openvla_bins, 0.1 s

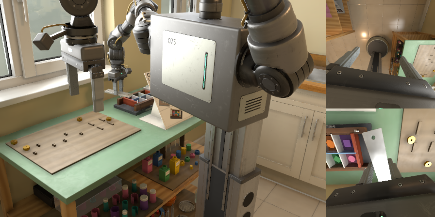R -241 -92 1679, -2 92 38, -46 33 -82, 39. L -169 -24 675, -2 92 38, -62 -31 72, 110. Base. Camera 693, 2 -92 -38

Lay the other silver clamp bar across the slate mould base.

139 126 137 128 138 132 68 128 128 128 128 128 128 255 128 128 128
